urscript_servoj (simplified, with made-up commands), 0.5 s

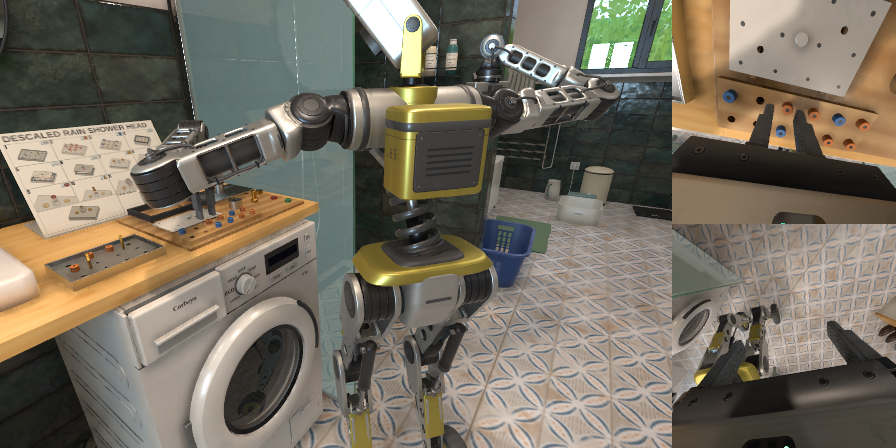R joints 149 88 -110 133 -60 116 -128, 241 -330 1130, 0 0 -100, 0 -100 0, 110. L joints -47 66 52 118 77 -100 50, 266 476 940, 0 1 -100, 65 -76 -1, 27. Torso joints 430. Base. Camera -689 356 1257, 90 -23 -37, -25 -97 -2
right: servoj([2.5962, 1.5411, -1.9181, 2.3296, -1.0475, 2.0234, -2.2348])
right: rq_move(0)
left: servoj([-0.8121, 1.1600, 0.9086, 2.0650, 1.3425, -1.7511, 0.8723])
left: rq_move(192)
set_torso([0.430])
set_base([0.000, 0.000, 0.0000])

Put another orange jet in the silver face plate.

left: servoj([-0.8152, 1.1599, 0.8362, 2.0545, 1.3129, -1.6772, 0.8784])
set_base([0.000, 0.000, 0.0003])
